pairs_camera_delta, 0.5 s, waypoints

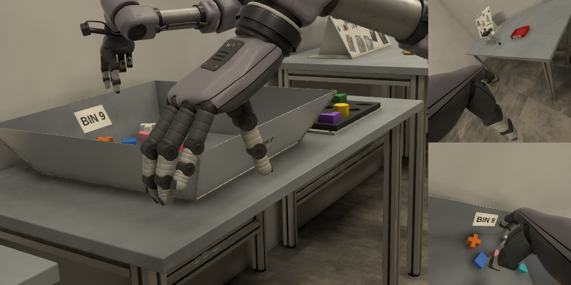R -244 -139 1524, 6 96 27, -33 -24 91, 60, tips 15 9 124, 24 84 126, 5 84 125, -11 40 66, -27 38 59. L -3 32 625, 6 96 26, 91 -16 39, 96, tips 15 12 123, 26 -105 124, 5 -106 125, -16 -106 122, -40 -102 103. Base. Camera 1149, -6 -96 -26

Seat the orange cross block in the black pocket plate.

R: position x=-25 y=+62 z=+38 rotation rx=+0.9 ry=+28.4 rz=+7.9 grip=+1 thumb thumb_x=+1 thumb_y=+0 thumb_z=+0 index index_x=+0 index_y=+0 index_z=+0 middle middle_x=+0 middle_y=+0 middle_z=+0 ring ring_x=+0 ring_y=+0 ring_z=+0 little little_x=+0 little_y=+0 little_z=+0 | L: position x=+0 y=+0 z=+0 | base forward=+1 left=+0 turn_left=+0.0
